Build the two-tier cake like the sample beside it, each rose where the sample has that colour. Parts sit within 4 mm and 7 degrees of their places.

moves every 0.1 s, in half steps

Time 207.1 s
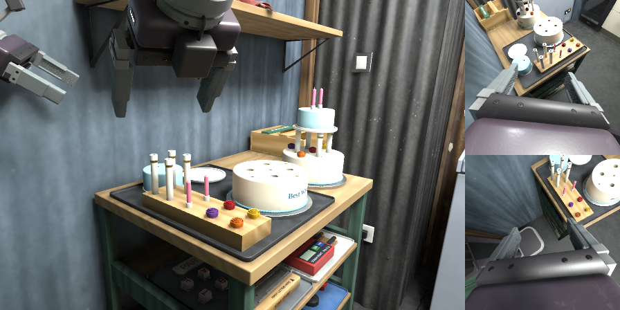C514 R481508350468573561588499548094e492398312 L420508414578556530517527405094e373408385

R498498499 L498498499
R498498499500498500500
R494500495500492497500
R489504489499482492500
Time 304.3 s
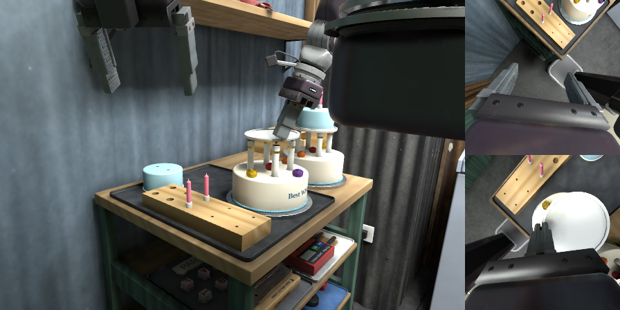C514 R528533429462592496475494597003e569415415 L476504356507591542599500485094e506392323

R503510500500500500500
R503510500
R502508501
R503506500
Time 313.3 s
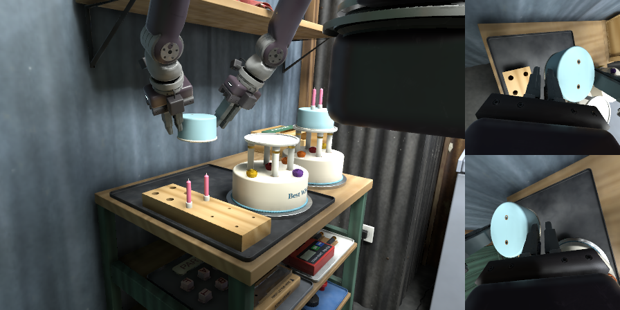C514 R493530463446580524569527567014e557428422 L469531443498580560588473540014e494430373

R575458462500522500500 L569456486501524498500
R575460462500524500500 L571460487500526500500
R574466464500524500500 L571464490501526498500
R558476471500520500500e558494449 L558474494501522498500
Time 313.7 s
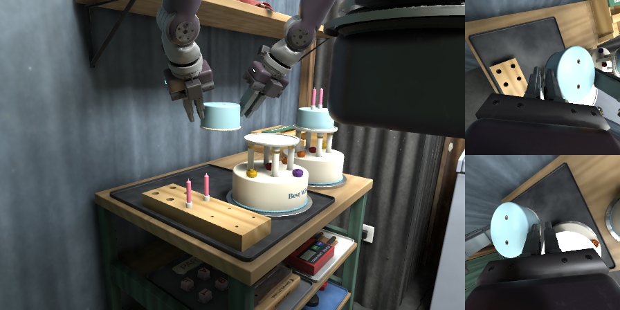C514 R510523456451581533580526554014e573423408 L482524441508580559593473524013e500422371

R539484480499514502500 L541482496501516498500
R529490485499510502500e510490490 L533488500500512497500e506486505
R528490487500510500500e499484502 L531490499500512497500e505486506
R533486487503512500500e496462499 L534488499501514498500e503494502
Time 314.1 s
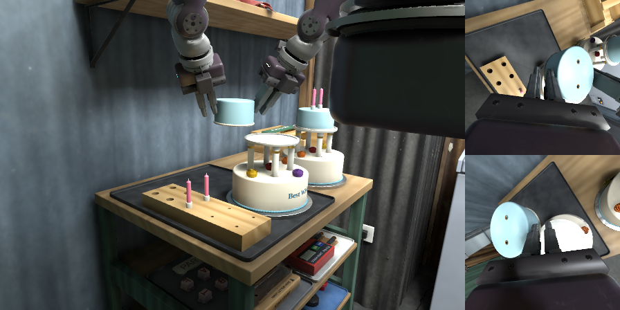C514 R518520453454581537584527547014e578419404 L489521441514581558595473515014e502419372

R552484479502518501500e500456497 L552486498501520498500e517492501
R573484471500526500500e502472497 L574484499501528498500e522488507
R586496471500532500500e498460496 L585494505501532498500e513494505
R584508477500534500500 L585508511501534498500
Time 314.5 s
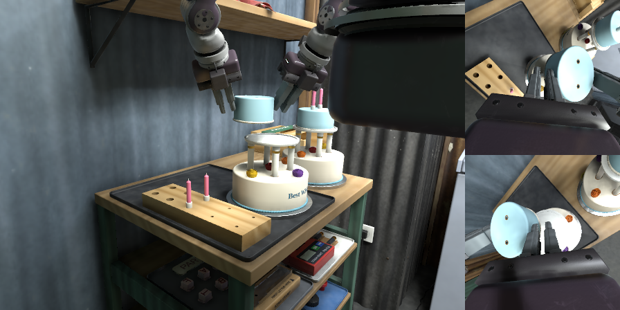C514 R532519448461581545591527531014e578410403 L502519442524580554596473498014e506417373

R564522484500526500500e477494513 L567522512501528498500e513512513
R540532491501518498500e467512523 L545534510501520498500
R519530495503510500500e468520521 L526532505501512498500
R508522496502504501500e478518516 L513524500
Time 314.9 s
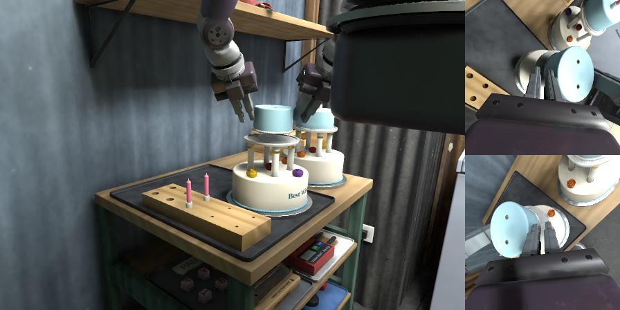C514 R542524446469581550595526518014e573411406 L512525444531580551595473484014e509423378

R501510496e488510509
R501500496e495504504 L506500495
hold
hold
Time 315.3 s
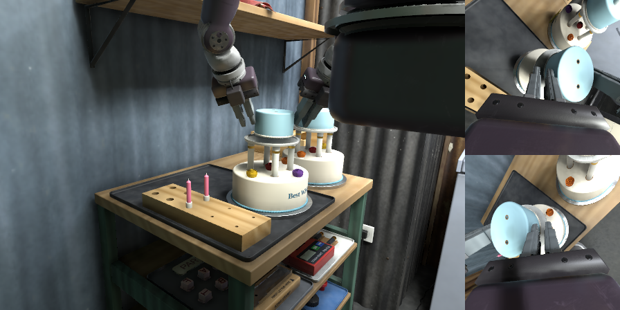C514 R543527445469581550595526517014e572413407 L512527444532580550595473483014e509424378

hold
R496496499 L501498498
R496496499502500501500e489500504 Le500502500
R496498499503500500500e482500506 L501500496502502497500
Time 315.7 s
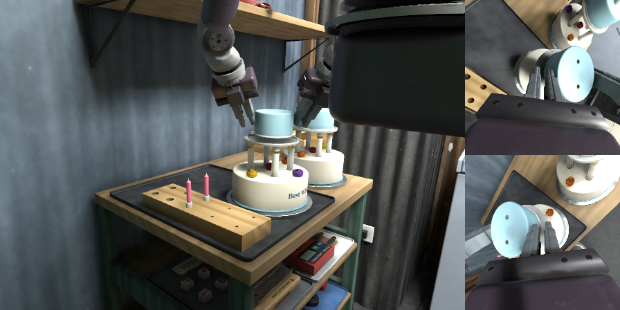C514 R542527446469581550595526517014e571412408 L512528444532580550595473483014e509424378

R494502498504500498500e482504504 L499504494
R494504498e486508502 L499508494502500497500
R497504498e490508503 L501508496
R497504498e492508504 L502506497
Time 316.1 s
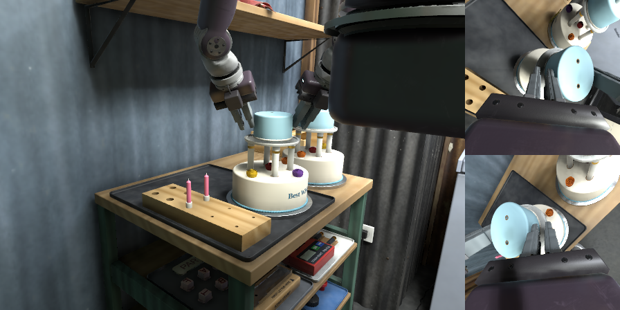C514 R542528446470580551596524517014e568414409 L512530444534579551594471482014e508426378

R498502499 L504502498
R498500499 L502500497
L502498497
hold
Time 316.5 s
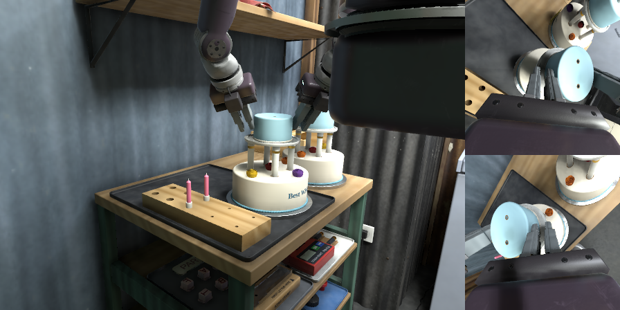C514 R542529446470580551595525517014e567415409 L512530444533579551594472482014e507427379

hold
R504496498 L495498496
R511496499 L490498497
R518496496 L482496496
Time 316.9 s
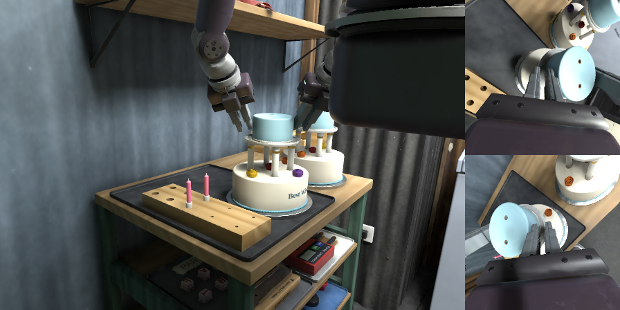C514 R543529446470580552595525517015e568414409 L510530444534579551594471482015e507428379

R520496498e505496506 L482496496
R513496500500496500500e502498514 L488496493500496500500e494500498
R505498504500490500500e502500520 L495498491500490500500
R500500510500482500500 L500498487500482500500
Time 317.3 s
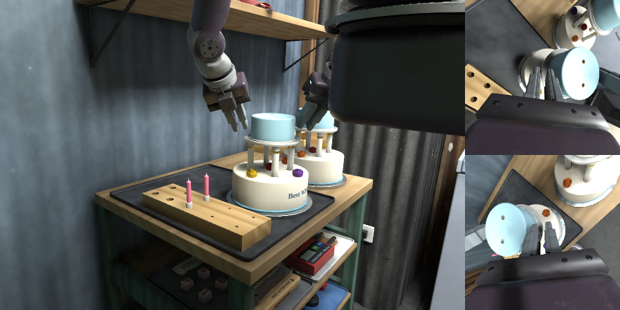C514 R545529446467580550594525522015e569414412 L508530443531579553595471487015e505427378

R499500514499476502500 L504498482499474502500
R498500516499470502500 L504498478499470502500
R496498518499468502500 L506498477499468502500
R494498518499468502500 L506498477499468502500
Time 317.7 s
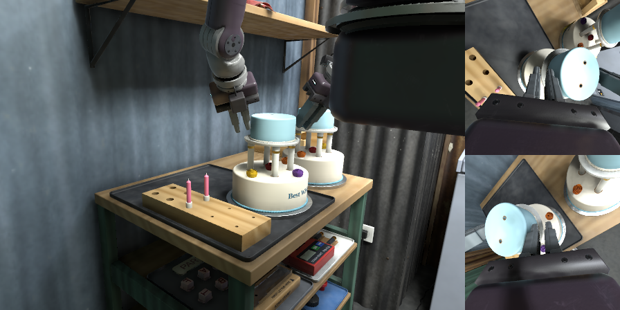C514 R544529451457580541587526542015e574414418 L509530439518579558596472509015e510424375

R492498519499468502500 L504500478500468500500
R491500518499468502500 L506500477498468499500
R489498517500468500500 L507498478497468500500
R488498516500466500500 L512498479499468502500
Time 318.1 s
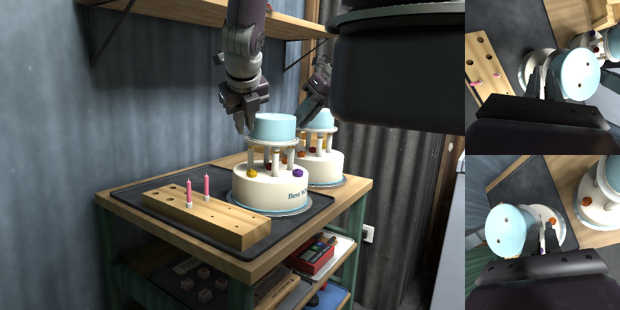C514 R543529455449580530577526559015e578415426 L510530435506580560592472528015e516422371

R489498514499466502500 L512498479500468500500
R489498511499470502500 L512498479500468500500
R487498510500472500500 L510498480500470500500
R489498507500478500500 L507500485500478500500
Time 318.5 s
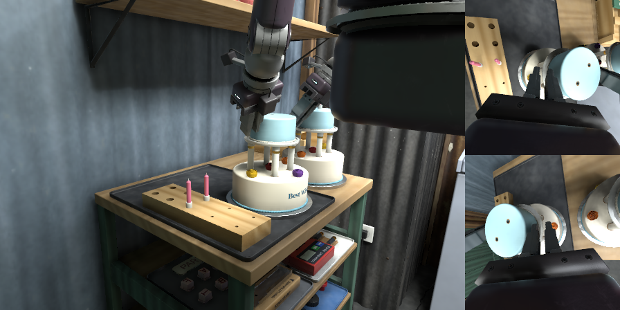C514 R540530459443581516560527576015e579416433 L512530431491580559582472550015e524422366

R495498504500486500500 L505500491500486500500
R497498500 L502498494
hold
hold
hold
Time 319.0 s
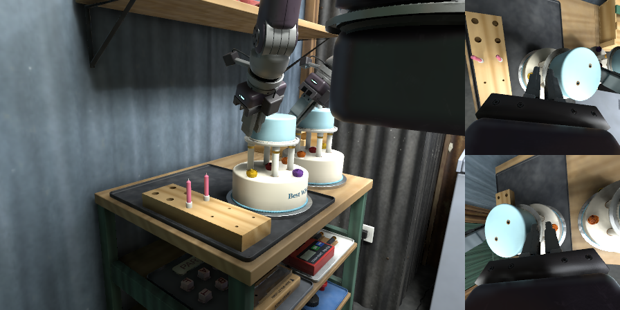C514 R539530459443581514556527578015e579416434 L513530430488580559580472554015e526422365

hold
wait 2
R498498496 L498498499
R497498498
L498498499
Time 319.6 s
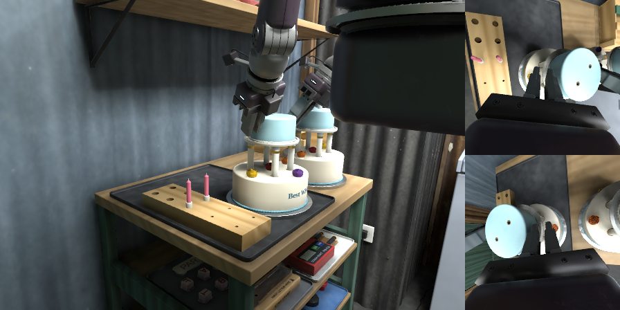C514 R539530459443581514557527578015e579416434 L512530430488580559580472553015e525422365

hold
hold
hold
R499500492 L504500501
R497500488 L508500503
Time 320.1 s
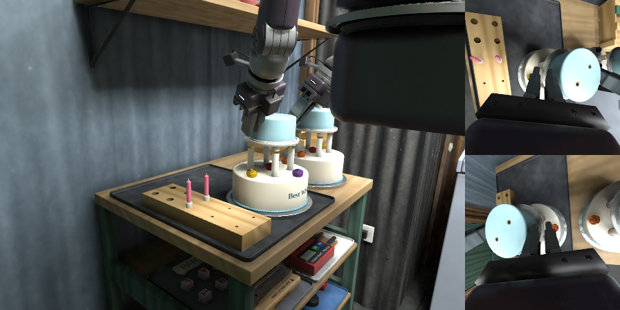C514 R539530459443581514557527578015e579416434 L513531431488580559580472554015e525422366

R499500489 L509500505
L509498505
R496498495 L508498503
R495498494 L508498503
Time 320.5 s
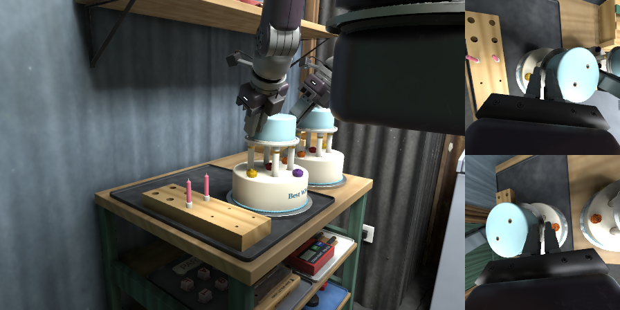C514 R539530458443581514557527578014e579416434 L514531432488580559580473554014e526423366

R493498489 L508498503
R493498489 L508498503
R493498489 L508498506
R493498489 L508498506
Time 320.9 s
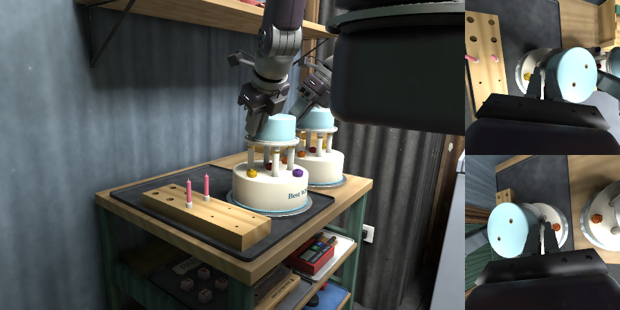C514 R538530457443581515557526578012e578416433 L515531433488580558579473554012e527423367

R493498489 L509498505
R493498489
R495494491 L506494505
R495490491499502502500 L504490505501506498500
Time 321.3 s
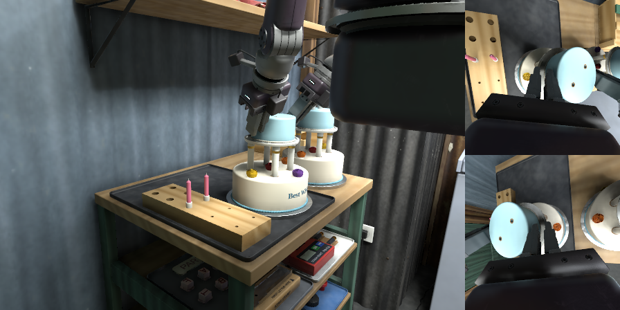C514 R538530457443581515557526578013e578416432 L515530433488580558580473554013e527423367

R497486490500508503500 L502484507501512498500
R500486487500512503500 L499482507501516498500
R504488485499518502500 L498484509503520500500
R505492484499524502500 L497490510503526500500
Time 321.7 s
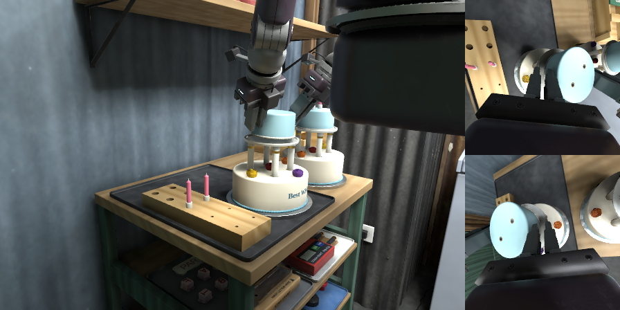C514 R539527455445581521566526571013e578414428 L514528435495580559586473544013e525421366

R505494484499528502500 L495494513503530500500
R506496482500532500500 L495496516501534498500
R508496481502532501500 L495496516501534498500
R506496479502532501500 L496496515501534498500
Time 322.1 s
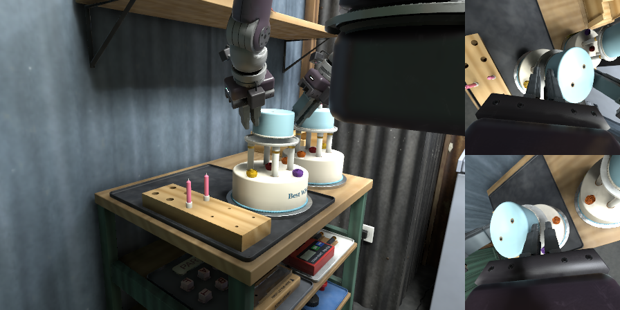C514 R541527452451580534580526554014e577413421 L513528438509581559593473523014e518421371

R506498479500532500500 L499498514501534498500
R505498481499532502500 L499498514503534500500
R504498482499530502500 L499496514503532500500
R502496484500528500500 L500496513501528498500
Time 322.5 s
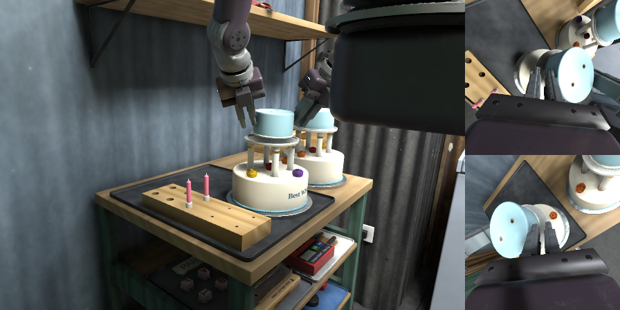C514 R542527449460581544590527533014e574413414 L512528442523580555596473500014e512422375

R501496486500522500500 L501498508500522500500
R499496489502516501500 L501498506500518500500
R499496492502512501500 L502496504501512498500
R498496493 L502496501501508498500
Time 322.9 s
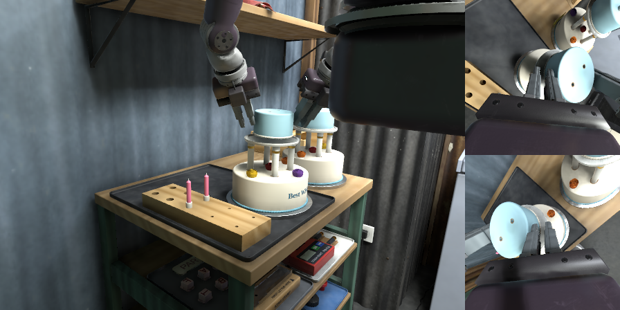C514 R542527447466581548594526523014e571413411 L512528444529580552596472490014e510424377

R498496496
L502498497
hold
hold
hold
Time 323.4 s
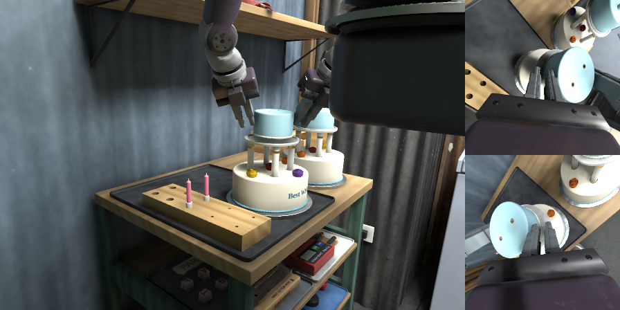C514 R542527447466581548594526523014e571413411 L512528444529580552595472489014e509424378

R497498498502502501500 L502498497
L502500497
R497500498500500500500 L501502498501502498500
R496502499501500498500 L500506497502502497500
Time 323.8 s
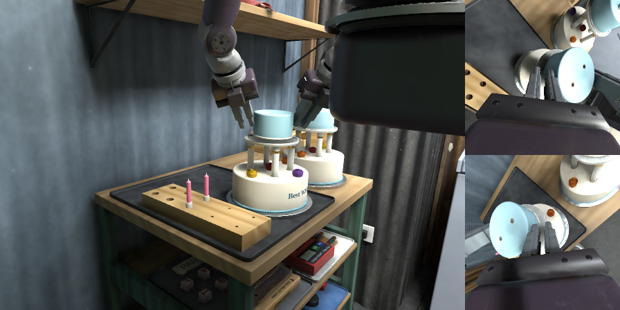C514 R542528446467581548594526522014e570413411 L511528444530580552595472488014e509425378

R496506499 L500508497
R497506498 L502510497
R497504498 L502506497
R497504498 L502504497
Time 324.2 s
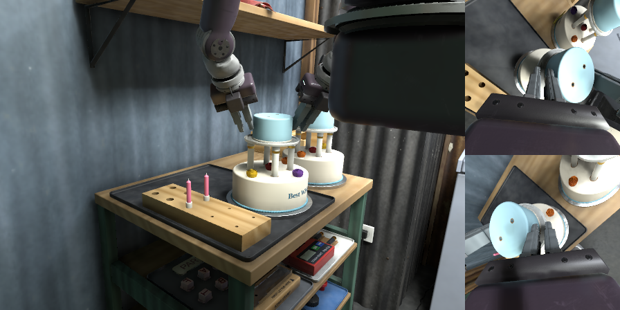C514 R542530446467581549594525522014e568415411 L511531444530580552595472488014e508426378

hold
hold
hold
R506500499 L497502498
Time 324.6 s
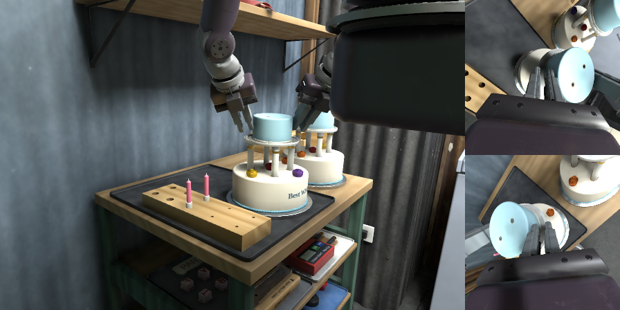C514 R542530446467581549594525522014e568415411 L511531444530579553595471488014e508427379

R511500499 L490500497
R517498498 L484498495
R520494500 L481494495
R521486499e511488506 L481486495e495500496
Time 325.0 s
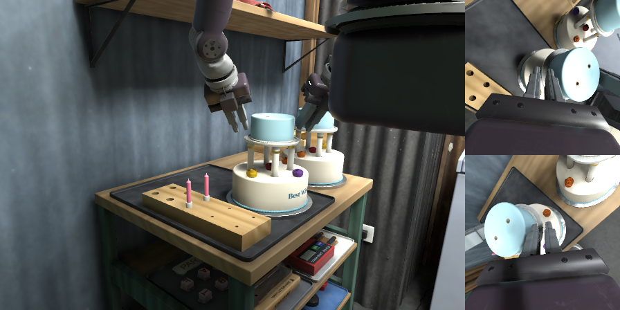C514 R545529447467581549594525522015e570415412 L508530444531579552595471488015e506427378

R520476498 L481480492
R509468495501490498500e517470501 L476482469500504500500e496492492
R500464490500478497503 L475490438499508502500
R496464479499468494500 L470492415499510502500
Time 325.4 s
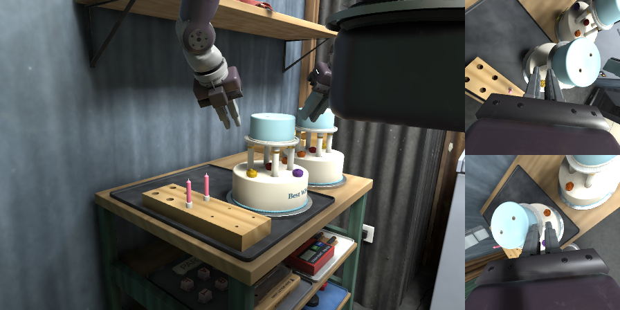C514 R547523446463581545592524532018e574409412 L502527435532580551595472484015e503424374

R495466471499464494504 L467494403499512502500
R491470463499462494500 L467492396499514502500
R486476456499462494500 L471488394499514502500
R481482452499462494500 L474482393497516500500
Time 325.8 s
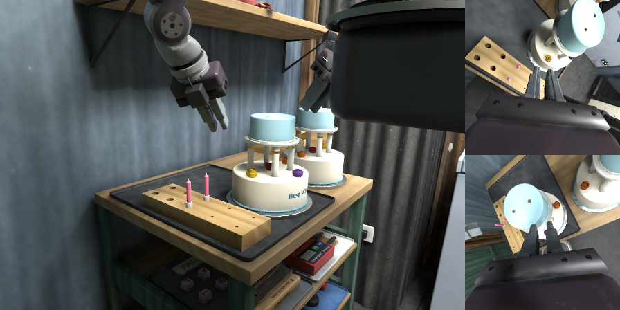C514 R545517437456583534580520556019e580402408 L495525413536580548593473476015e496419363

R477490449499464492504 L477476396497518500500
R468498450499464492500 L482468397497518500500
R460504451499462492503 L488460399499520502500
R450510453499462492500 L494450404499520502500
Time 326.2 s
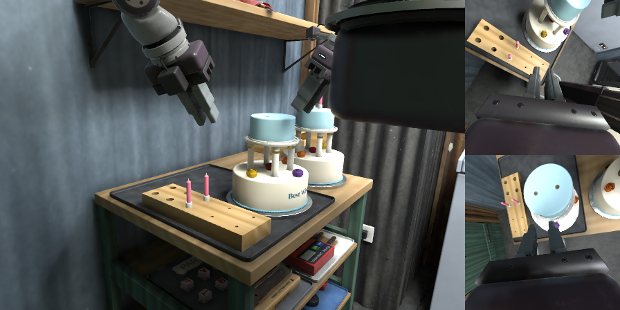C514 R539517429454586523566515574026e578400404 L492519395541581543590473465015e492411350

R440514456501462493500 L499440408498520499500
R429520465502464491500 L505432415498522499500
R421526471502464491504 L512424423498524499500
R411532481502462491500 L521420438498522496500
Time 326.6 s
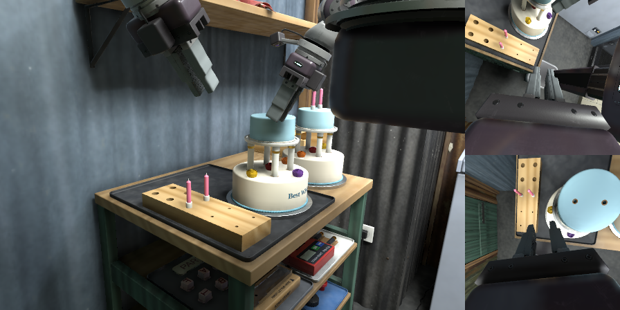C514 R521522420457590510541510591030e567404404 L493503375547581536583473450015e497400337

R406538490502462491500 L528424451498520496500
R403544498502464491500 L526446470498518496500
R402548505503464492500 L519470485498514496500
R406554513503464492500 L511488493
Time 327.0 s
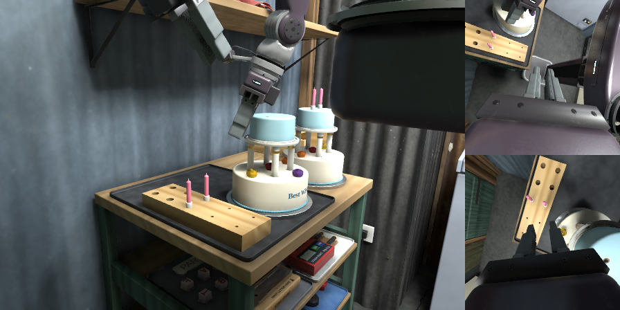C514 R501532421462592501516505599030e549413409 L497493369552580530576471442015e505394332

R414562516505464494500 L504494498
R434568517505466494500
R455568513505468494500
R475554509505476496500 L507498498
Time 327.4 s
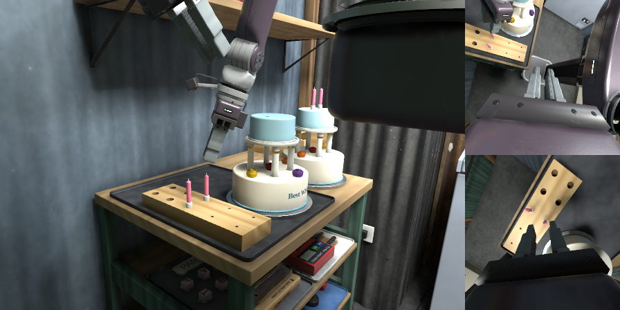C514 R488547424468595496491501600030e533427415 L497493369553580529576471442015e505393332

R489534504503486500500
R497516500502494501500
hold
R501500498500500500500
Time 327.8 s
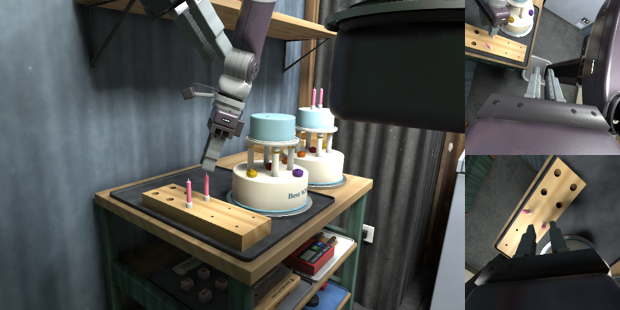C514 R487550424468595496487500599030e531431415 L497493369553580529576471442015e505393332

hold
hold
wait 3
R503498500
R506498502 L504498501
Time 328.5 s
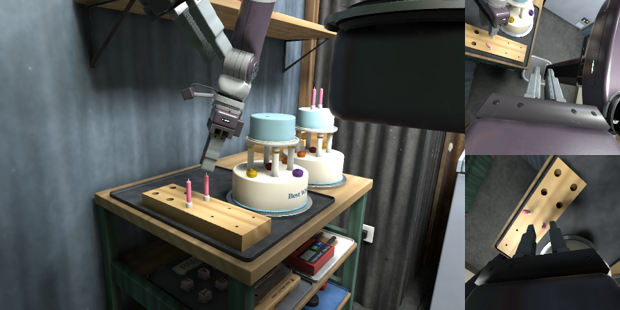C514 R487550424469595496487500599030e531432415 L497493369553580529576471442015e505393332

hold
hold
hold
R503520500
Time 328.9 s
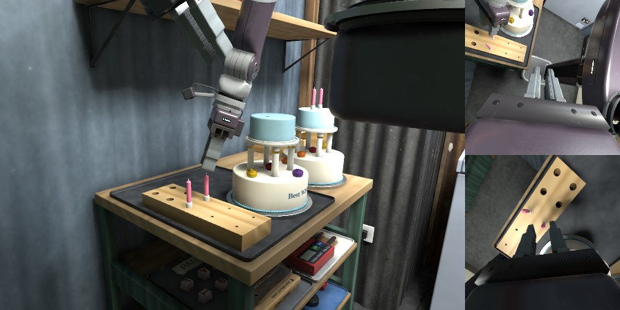C514 R487550424469595496487500599030e531431416 L498493369553580529576471442015e505393332

R502540501
R504550501 L503500500
R502546501502500501496
R503532500
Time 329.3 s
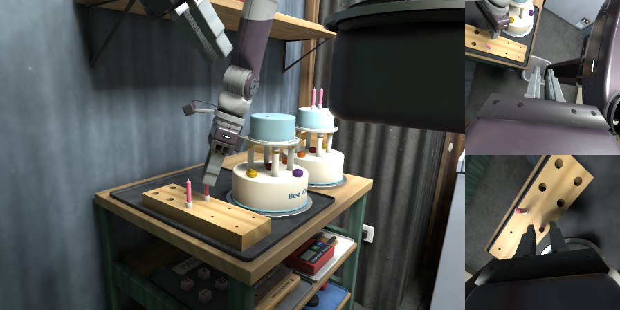C514 R487560425469595496487500599025e529440417 L498493369553580529576471442015e505393332

R503514500500500500496
R503502500
R503500500499500502496
hold
